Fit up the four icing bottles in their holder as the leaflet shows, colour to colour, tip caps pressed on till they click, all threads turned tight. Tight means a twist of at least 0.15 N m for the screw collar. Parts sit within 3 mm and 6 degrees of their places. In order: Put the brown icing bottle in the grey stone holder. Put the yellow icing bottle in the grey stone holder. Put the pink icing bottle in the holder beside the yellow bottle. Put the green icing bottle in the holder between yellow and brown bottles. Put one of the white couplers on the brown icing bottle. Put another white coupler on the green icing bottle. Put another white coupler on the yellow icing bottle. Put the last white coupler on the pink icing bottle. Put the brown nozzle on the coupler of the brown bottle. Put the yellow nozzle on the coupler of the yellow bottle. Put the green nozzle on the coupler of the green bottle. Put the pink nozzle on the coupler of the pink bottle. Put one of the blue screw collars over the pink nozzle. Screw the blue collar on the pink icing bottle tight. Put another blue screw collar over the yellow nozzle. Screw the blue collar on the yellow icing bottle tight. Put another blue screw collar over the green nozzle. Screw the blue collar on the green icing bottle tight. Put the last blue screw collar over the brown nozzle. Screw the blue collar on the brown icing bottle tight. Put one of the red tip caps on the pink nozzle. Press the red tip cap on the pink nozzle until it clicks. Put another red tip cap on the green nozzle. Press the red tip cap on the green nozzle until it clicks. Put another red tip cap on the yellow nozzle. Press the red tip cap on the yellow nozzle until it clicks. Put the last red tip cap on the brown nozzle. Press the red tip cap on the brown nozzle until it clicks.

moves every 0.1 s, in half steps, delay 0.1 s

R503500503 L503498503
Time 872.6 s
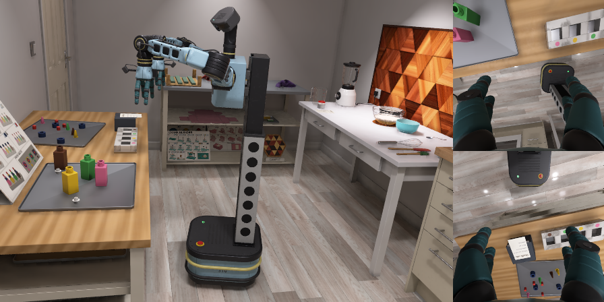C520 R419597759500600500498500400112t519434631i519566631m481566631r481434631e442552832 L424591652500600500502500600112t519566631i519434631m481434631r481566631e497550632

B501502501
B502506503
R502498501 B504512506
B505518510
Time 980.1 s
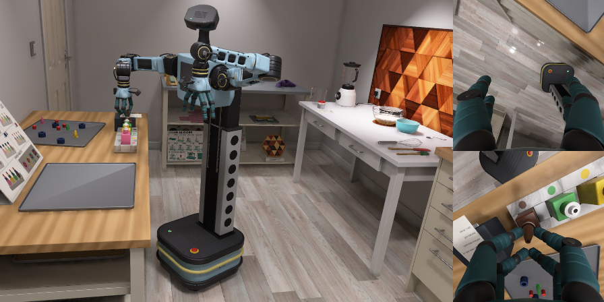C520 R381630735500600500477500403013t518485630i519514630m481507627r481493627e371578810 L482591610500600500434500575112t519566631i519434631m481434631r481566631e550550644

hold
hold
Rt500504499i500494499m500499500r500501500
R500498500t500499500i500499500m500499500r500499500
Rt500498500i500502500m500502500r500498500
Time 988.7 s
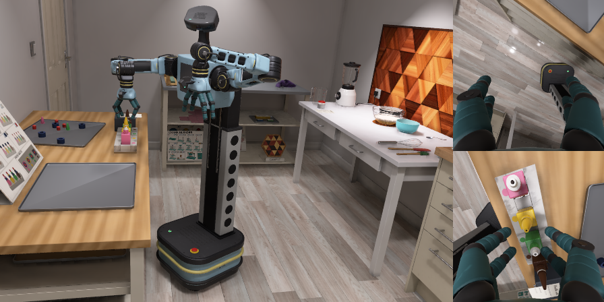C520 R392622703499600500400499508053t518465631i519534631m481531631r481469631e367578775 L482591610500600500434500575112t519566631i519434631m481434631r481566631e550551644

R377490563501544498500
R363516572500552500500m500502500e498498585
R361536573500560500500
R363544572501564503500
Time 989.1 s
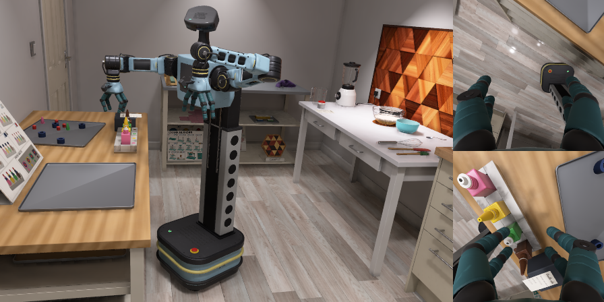C520 R372621713501600500405501531056t518464631i519536631m481535631r481465631e366576787 L482591610500600500434500575112t519566631i519434631m481434631r481566631e550551644

R363548572501566503500
R363550572501568503500
R362550571499568502500
R363550572499568502500
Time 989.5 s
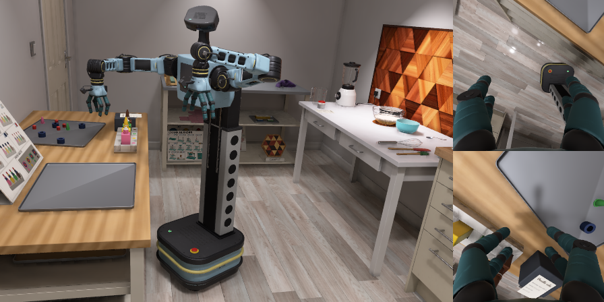C520 R350628724501600500423501564056t518464631i519536631m481536631r481465631e367578798 L482591610500600500434500575112t519566631i519434631m481434631r481566631e550551644

R366548570499564502500
R371548568501560503500e501506498
R381544563501552503500
R394540554501542504500
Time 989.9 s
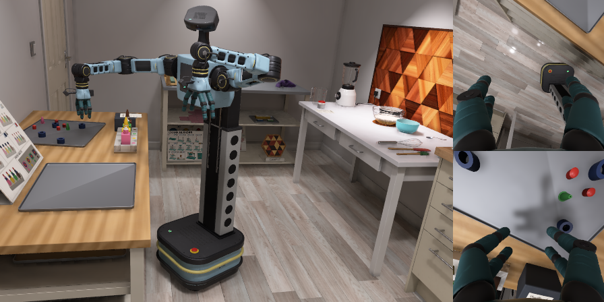C520 R328637735502600500451501587056t518464631i519536631m481536631r481465631e368580801 L482591611500600500434500575112t519566631i519434631m481434631r481566631e550551644

R411534547501532504500
R427534537501524504500
R447532527501518503500
R465530518
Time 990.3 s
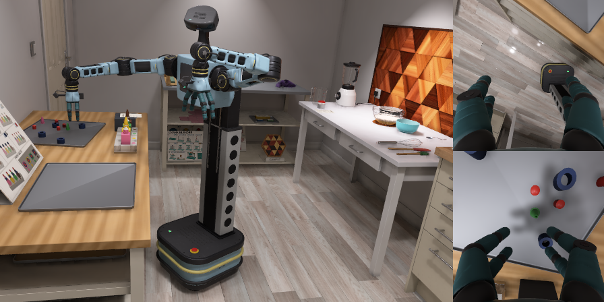C520 R313642743501600500468501595056t518464631i519536631m481536631r481465631e367581797 L482591611500600500434500575112t519566631i519434631m481434631r481566631e550551644

R480520508
R492512504499502502500
hold
R501502503
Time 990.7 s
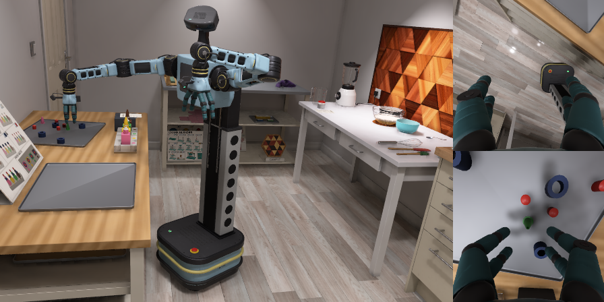C520 R309646744501600500472500596056t518464631i519536631m481536631r481465631e367583794 L482591610500600500434500575112t519566631i519434631m481434631r481566631e550551644

hold
hold
R502520501t500512500i500488500m500488500r500512500
R502540501
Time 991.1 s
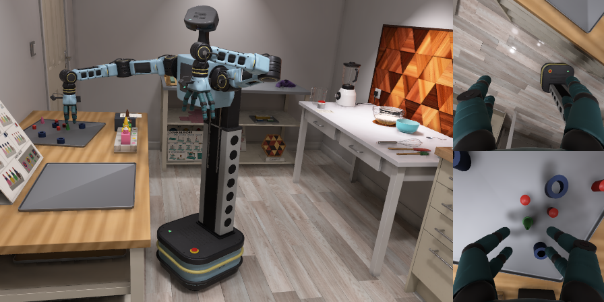C520 R309646744500600500472500596056t518464631i519536631m481536631r481465631e367583794 L482591611500600500434500575112t519566631i519434631m481434631r481566631e550551644

R502552501t500512500i500488500m500488500r500512500
R502552501t500513500i500487500m500488500r500513500
R502538501t500513500i500487500m500488500r500513500
R502526501t500502499i500496499m500498499r500503499
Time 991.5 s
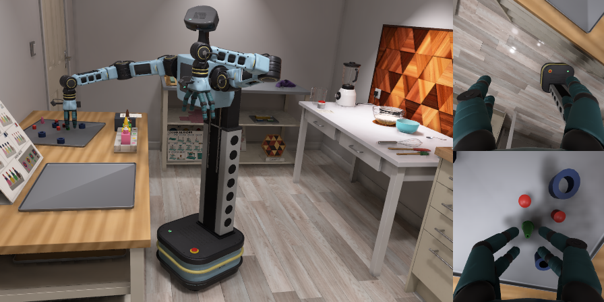C520 R309654744501600500472500596025t518480632i519521632m481521631r481479631e368586793 L482591610500600500434500575112t519566631i519434631m481434631r481566631e550551644

R501512503t500506498i500491497m500492498r500508497
Rt500502499i500497499m500498499r500502499
Rt500507499i500492498m500493499r500507499
Rt500509497i500488496m500491497r500510497
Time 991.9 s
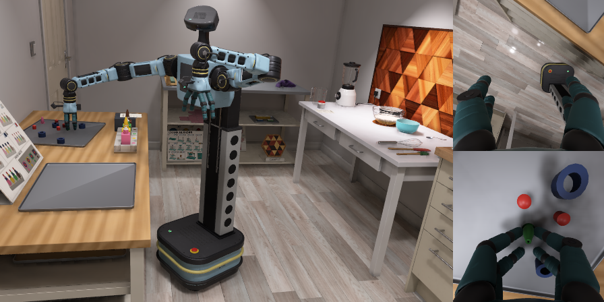C520 R309657744500600500472500596014t518485631i519516631m481515630r481486630e368587792 L482591611500600500434500575112t519566631i519434631m481434631r481566631e550551644

Rt500510497i500486495m500489496r500511496
R504496501
R506472500
R516446497500496500500m500497499
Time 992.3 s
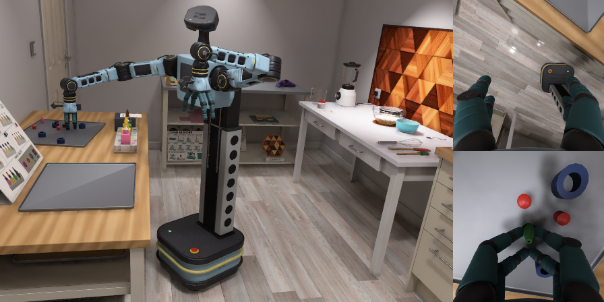C520 R309657744500600500472500596012t518487631i519515631m481507628r481494628e368587792 L482591610500600500434500575112t519566631i519434631m481434631r481566631e550551644

R545424489500488500500
R581418478500476500500e502466551
R613420469500464500500e505464556
R634424463501456498500e507472549
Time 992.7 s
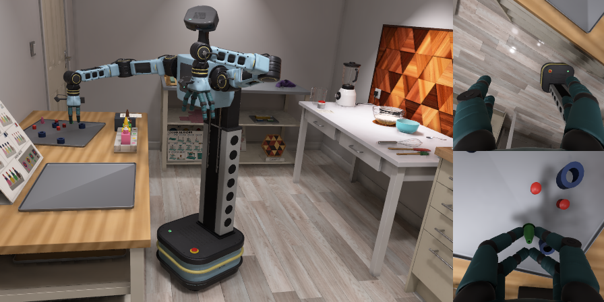C520 R317645742499600500464500593012t518487631i519515631m481507628r481494628e368584798 L482591611500600500434500575112t519566631i519434631m481434631r481566631e550551644

R643428462501448498500e508478540
R645430461501442498500
R648430459501438496500
R648430459501436496500
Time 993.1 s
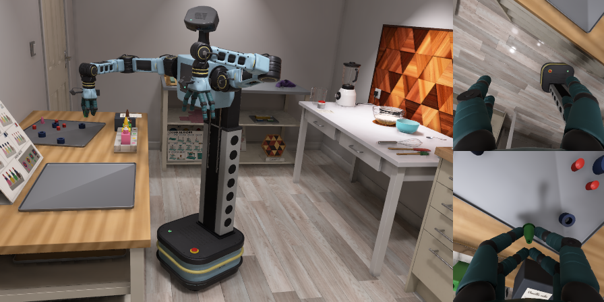C520 R340633735498600500439499579012t518487631i519515631m481507628r481494628e369579806 L482591611500600500434500575112t519566631i519434631m481434631r481566631e549551644

R648432459501436496500
R648434459501438496500
R645444461501440496500
R641458461501446496500e487484448
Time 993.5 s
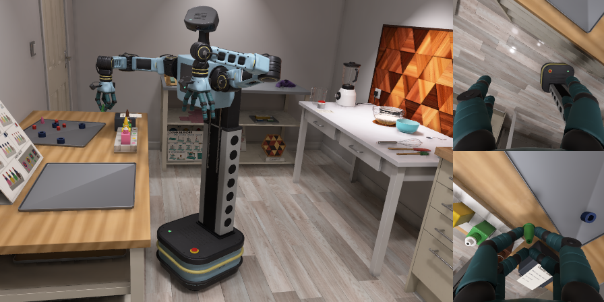C520 R363622728499600500415499553012t518487631i519515631m481507628r481494628e369577805 L482591611500600500434500575112t519566631i519434631m481434631r481566631e549551644

R629478464501452498500
R615496470501462498500
R590518476501472498500
R564534485499482496500
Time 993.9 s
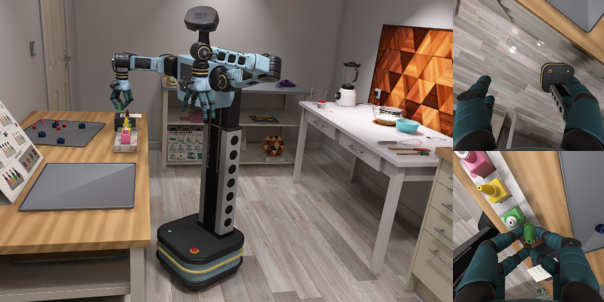C520 R384619722499600500404499529012t518487631i519515631m481507628r481494628e367575797 L482591610500600500434500575112t519566631i519434631m481434631r481566631e549551644

R536540493
R517536499499496497500
R508524502
hold
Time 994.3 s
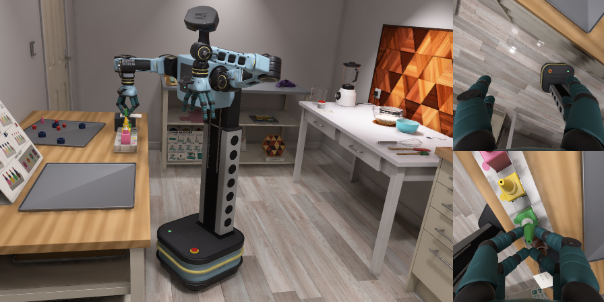C520 R390625720500600500403500524012t518487631i519515631m481507628r481494628e366578793 L482591610500600500434500575112t519566631i519434631m481434631r481566631e549551644

R501502503
hold
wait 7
R502504501
R503510499
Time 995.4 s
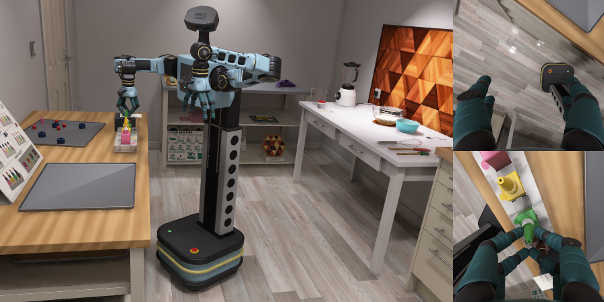C520 R390626720500600500403500524012t518487631i519515631m481507628r481494628e367578793 L482591610500600500434500575112t519566631i519434631m481434631r481566631e549551644

R504516499
R503518499
R502518501
R501516503
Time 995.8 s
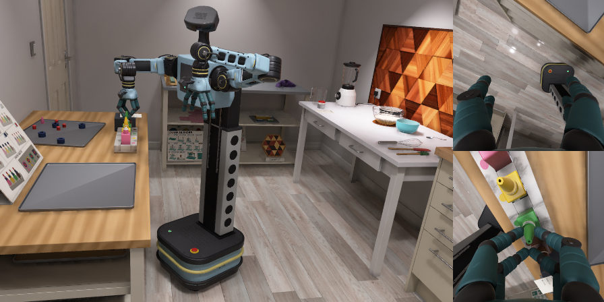C520 R391628720500600500403500524012t518487631i519515631m481507628r481494628e367579792 L482591610500600500434500575112t519566631i519434631m481434631r481566631e549551644

R501512504
R501508504
hold
hold
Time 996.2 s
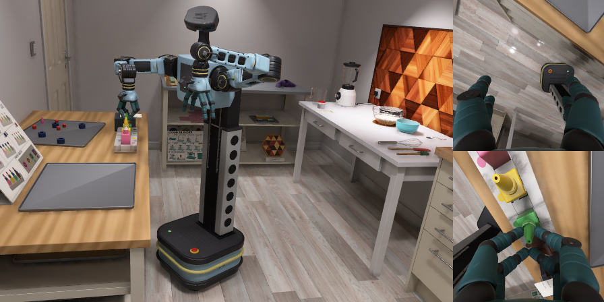C520 R391630720500600500403500524012t518487631i519515631m481507628r481494628e367580793 L482591610500600500434500575112t519566631i519434631m481434631r481566631e549551644

hold
Rt500506498i500489496r500503499
Rt500502500i500496499m500499500r500501500
R499498502t500499500i500501500m500501500r500499500
R499496502t500497500i500503500m500503500r500497500
R501490503t500495500i500505500m500505500r500495500
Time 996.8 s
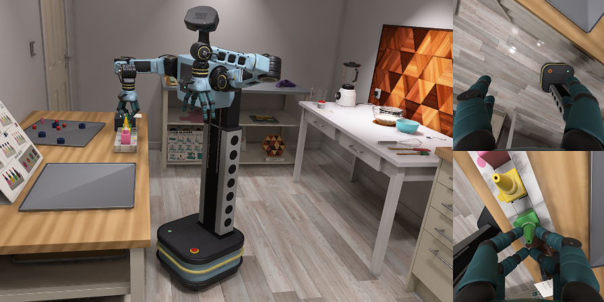C520 R391630720500600500403500524015t518485631i519516631m481508628r481493628e367580793 L482591610500600500434500575112t519566631i519434631m481434631r481566631e549551644

R501480503t500482499i500517499m500519502r500480502
R501460503t500480500i500519500m500524503r500475503
R499440502i500515500m500522503r500477503
R501420503m500514501
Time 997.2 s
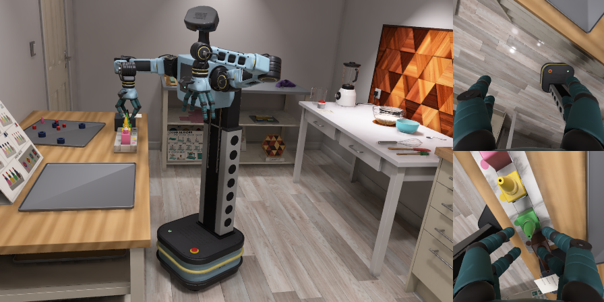C520 R391626720500600500403500524047t518468631i519531631m481526630r481475630e367579793 L482591610500600500434500575112t519566631i519434631m481434631r481566631e549551644

R501408503r500492500
R501410503r500496500
R499422502
R501450503m500501500
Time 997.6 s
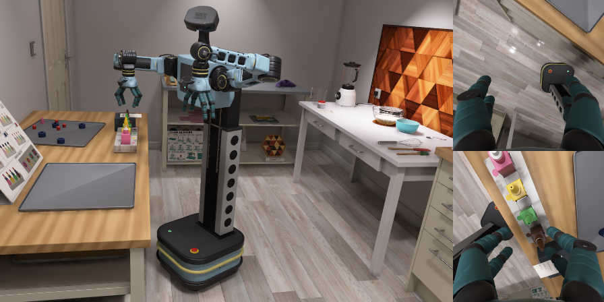C520 R391612720500600499403500524056t518464631i519536631m481535631r481465631e366574791 L482591610500600500434500575112t519566631i519434631m481434631r481566631e549551644

R501474503
hold
hold
hold
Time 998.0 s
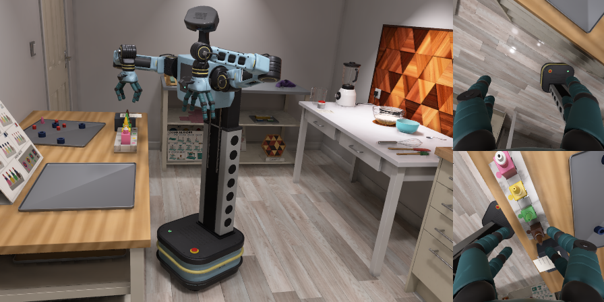C520 R391607720500600500403500523056t518464631i519536631m481536631r481464631e366572790 L482591610500600500434500575112t519566631i519434631m481434631r481566631e549551644

hold
B498498506
B495495515
B492491527
B489488538
B485485549
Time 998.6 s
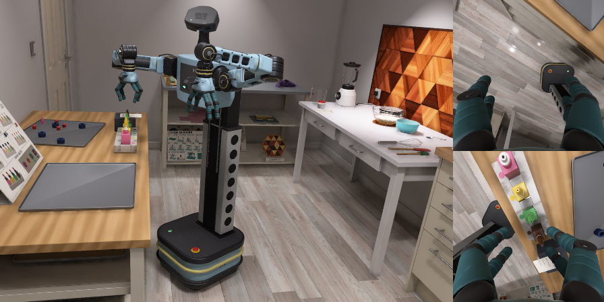C520 R392608718500600500402500520056t518464631i519536631m481536631r481464631e365572788 L488591612500600500432500573112t519566631i519434631m481434631r481566631e554551649

B482481558
B480478566
B479476573
B477474578
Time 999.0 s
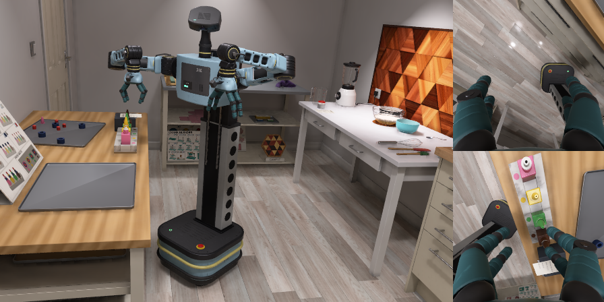C520 R399607714500600500400500504056t518464631i519536631m481536631r481464631e361572778 L510591625500600500421500561112t519566631i519434631m481434631r481566631e569551671

B476473582
B475472584
B476472585
B476472584
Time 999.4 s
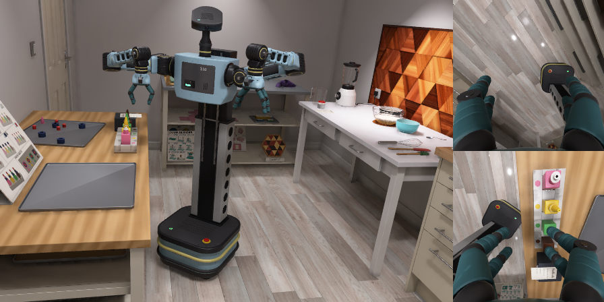C520 R410607710500600500402500481056t518464631i519536631m481536631r481464631e358572763 L538591648500600500409500542112t519566631i519434631m481434631r481566631e585551707

B477474580
B477475575
B479477569
B481480563
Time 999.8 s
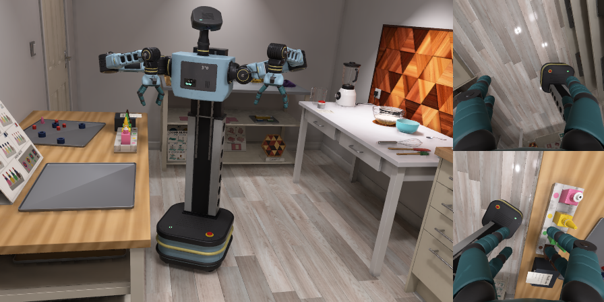C520 R421607708500600500409500459056t518464631i519536631m481536631r481464631e359572748 L560591677500600500402500520112t519566631i519434631m481434631r481566631e593551745

B484483554
B487486543
B490489532
B494493521
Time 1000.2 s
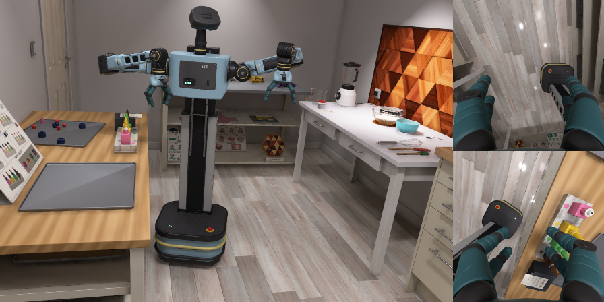C520 R429607708500600500416500445056t518464631i519536631m481536631r481464631e361572738 L572591700500600500400500504112t519566631i519434631m481434631r481566631e593551771

B497497510
hold
hold
hold
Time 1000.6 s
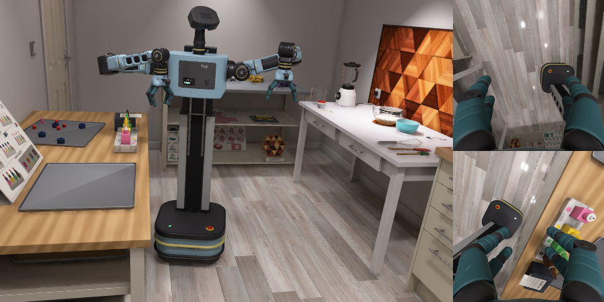C520 R431607708500600500418500442056t518464631i519536631m481536631r481464631e362572736 L573591705500600500400500500112t519566631i519434631m481434631r481566631e592551778

hold
hold
R468504509499496502500
R436510515499494502500
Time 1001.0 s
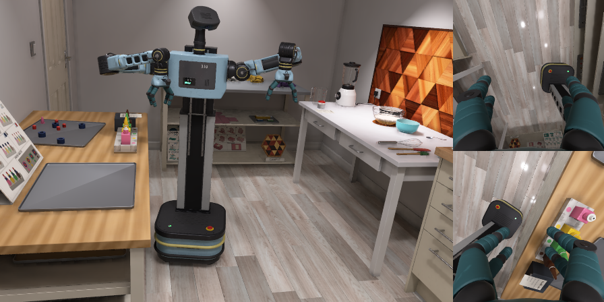C520 R431607708500600500418500442056t518464631i519536631m481536631r481464631e362572736 L574591705500600500400500500112t519566631i519434631m481434631r481566631e592551778

R396516523499488504500
R368520531500484506500
R347522537501480509500
R338524540501476511500
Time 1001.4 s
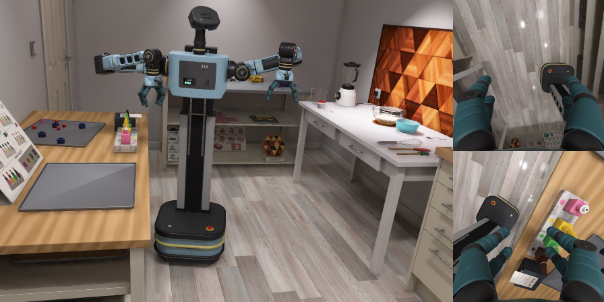C520 R418610711499600499422498438056t518464631i519536631m481536631r481464631e353573747 L574591705500600500400500500112t519566631i519434631m481434631r481566631e592551778

R333526543501474511500
R332526545502472513500
R332526547502470513500
R331526549502468513500
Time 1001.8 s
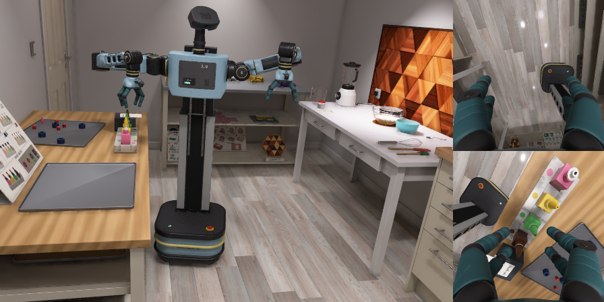C520 R391614717494600499431495428056t518464631i519536631m481536631r481464631e342573773 L573591705500600500400500500112t519566631i519434631m481434631r481566631e592551778

R333528549504468514500e504488638
R334532552504468514500
R334532552503468516500
R334534552503466516500
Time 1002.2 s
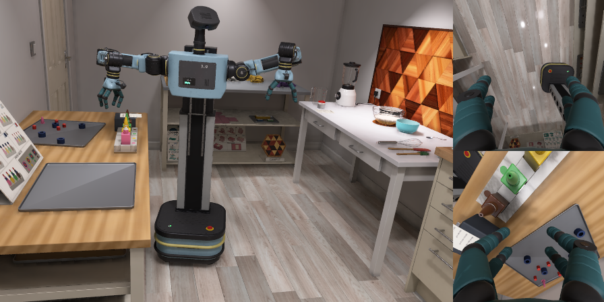C520 R364619725488599499446492416056t518464631i519536631m481536631r481464631e342571797 L574591705500600500400500500112t519566631i519434631m481434631r481566631e592551778

R335534554505466516500
R337534557505466516500e525488560
R337534557506468514500e521492551
R336534559506468514500e518498542
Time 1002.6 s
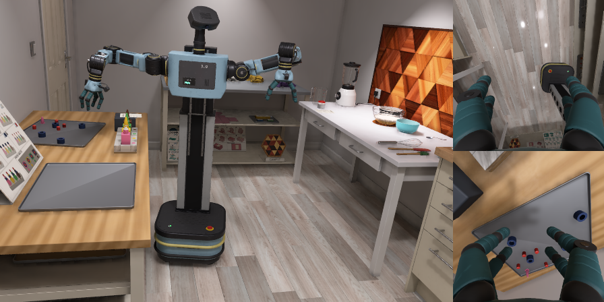C520 R337624733481598498463491407056t518464631i519536631m481536631r481464631e346568811 L573591705500600500400500500112t519566631i519434631m481434631r481566631e592550778

R336534560508468515500e512500527
R337534563508468515500
R337534563508470515500
R339534564508472515500
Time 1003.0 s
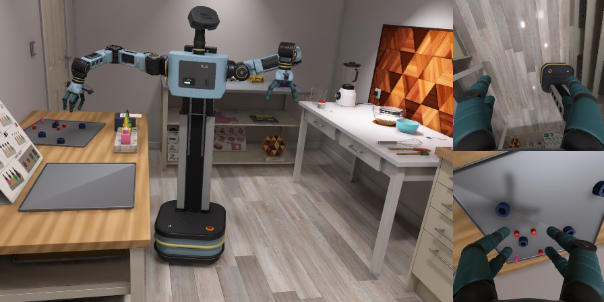C520 R310630743475597497481492402056t518464631i519536631m481536631r481464631e349568816 L573591705500600500400500500112t519566631i519434631m481434631r481566631e592550778

R341532564508474515500
R344532565508476515500
R356530563506478513500e485520468
R370528557505482512500e481526460
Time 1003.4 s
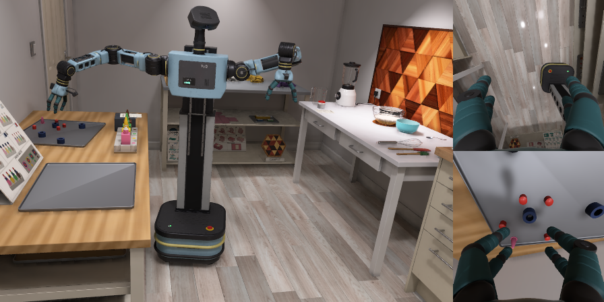C520 R284636753469595497497496400056t518464631i519536631m481536631r481464631e347568813 L573591705500600500400500500112t519566631i519434631m481434631r481566631e592550778

R390524549505484510500
R409524540503488509500
R431524530504492508500
R453524521
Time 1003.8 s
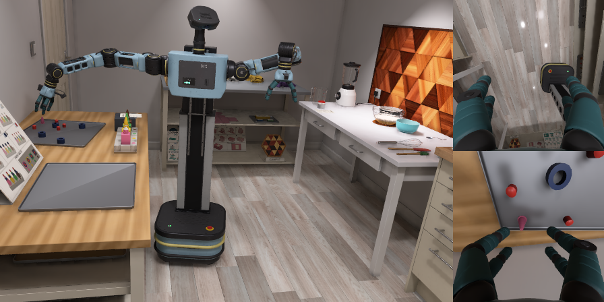C520 R264641761465594497507499400056t518464631i519536631m481536631r481464631e345572806 L573591705500600500400500500112t519566631i519434631m481434631r481566631e592550778

R473518512501498504500
R487510506
hold
hold
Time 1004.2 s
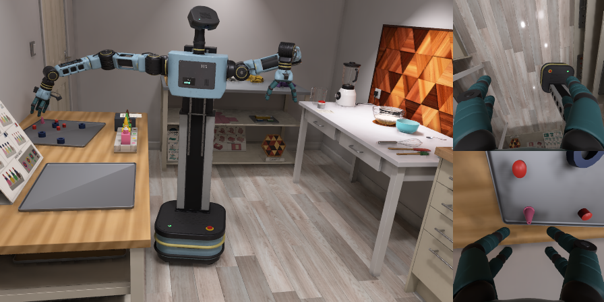C520 R258644764463593496509500400056t518464631i519536631m481536631r481464631e343574802 L573591705500600500400500500112t519566631i519434631m481434631r481566631e592550778

R502500501
hold
hold
hold
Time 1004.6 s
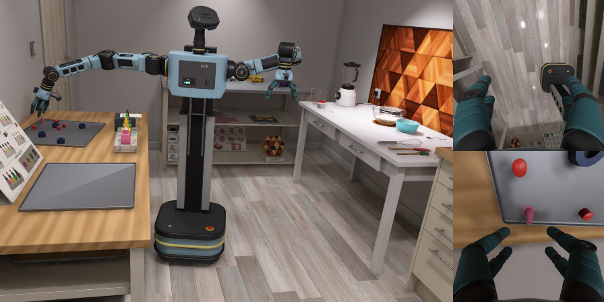C520 R258644764463593496509500400056t518464631i519536631m481536631r481464631e343574802 L573591705500600500400500500112t519566631i519434631m481434631r481566631e592550778

hold
hold
R502496501
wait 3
R504520501t500506500i500494500m500494500r500506500
R506540502t500512500i500488500m500488500r500512500
